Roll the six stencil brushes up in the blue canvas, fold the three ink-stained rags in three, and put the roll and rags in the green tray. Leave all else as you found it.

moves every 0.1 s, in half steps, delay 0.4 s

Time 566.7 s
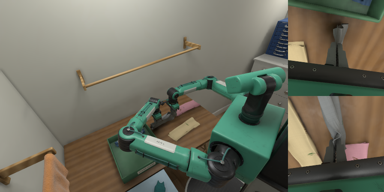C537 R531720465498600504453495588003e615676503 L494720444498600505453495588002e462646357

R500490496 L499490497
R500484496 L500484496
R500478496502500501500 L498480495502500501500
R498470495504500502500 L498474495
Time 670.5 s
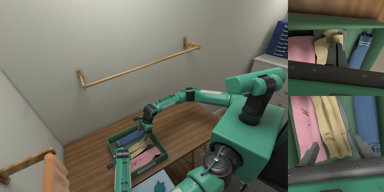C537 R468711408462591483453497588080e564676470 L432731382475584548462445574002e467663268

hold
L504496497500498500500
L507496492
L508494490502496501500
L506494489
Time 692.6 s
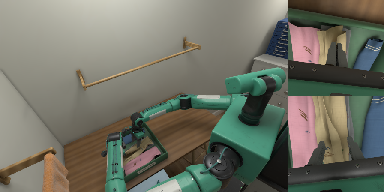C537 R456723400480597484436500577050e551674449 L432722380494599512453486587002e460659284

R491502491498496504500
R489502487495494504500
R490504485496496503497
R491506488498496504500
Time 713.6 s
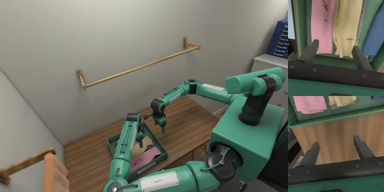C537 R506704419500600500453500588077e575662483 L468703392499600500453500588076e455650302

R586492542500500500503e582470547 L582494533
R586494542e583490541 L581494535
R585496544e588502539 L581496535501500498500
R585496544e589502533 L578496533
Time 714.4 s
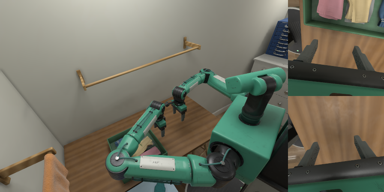C537 R540699437499600500453500588080e606657502 L501699406499600499453500588080e455646327

R533496515
R515498506
hold
R501498498
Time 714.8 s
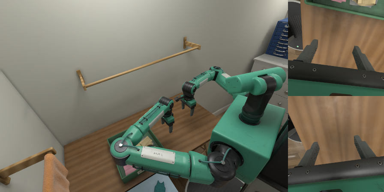C537 R559699447499600499453500588080e630658507 L514699412499600499453500588080e457644339

hold
hold
hold
R499500497
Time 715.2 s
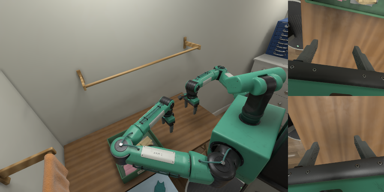C537 R562699449500600499453500588080e632658508 L514699412500600500453500588080e457644339

R497500496 L500500496
hold
hold
hold
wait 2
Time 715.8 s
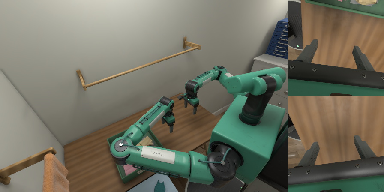C537 R562699449500600499453500588080e632658508 L513699412500600500453500588080e457644339

hold
hold
hold
hold
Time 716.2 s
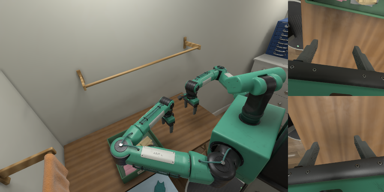C537 R562699449500600499453500588080e632658508 L513699412500600500453500588080e457644339

hold
hold
hold
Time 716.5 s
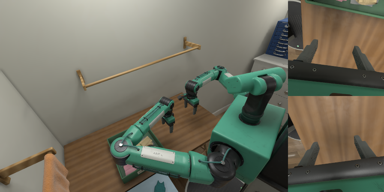C537 R562699449500600499453500588080e632658508 L513699412500600500453500588080e457644339

hold
hold
hold
hold
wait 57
done
